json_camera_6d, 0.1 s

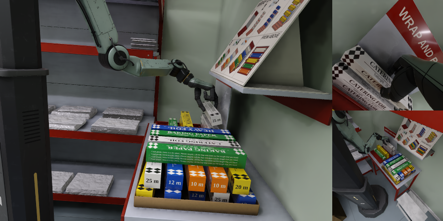R 216 -17 1183, 23 97 2, 97 -22 -6, 23, tips 20 30 149, 20 89 150, 8 54 76, -14 51 67. Base. Camera 1210, 7 -97 -25
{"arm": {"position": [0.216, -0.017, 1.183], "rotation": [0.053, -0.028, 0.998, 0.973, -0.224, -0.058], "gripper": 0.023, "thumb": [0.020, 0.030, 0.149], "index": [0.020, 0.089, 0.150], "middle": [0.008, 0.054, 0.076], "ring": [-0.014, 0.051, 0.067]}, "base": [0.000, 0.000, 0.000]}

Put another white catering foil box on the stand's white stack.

{"arm": {"position": [0.215, -0.006, 1.186], "rotation": [0.053, -0.028, 0.998, 0.972, -0.226, -0.057], "gripper": 0.008, "thumb": [0.021, 0.045, 0.145], "index": [0.022, 0.074, 0.147], "middle": [0.008, 0.054, 0.076], "ring": [-0.014, 0.051, 0.067]}, "base": [0.000, 0.000, 0.000]}
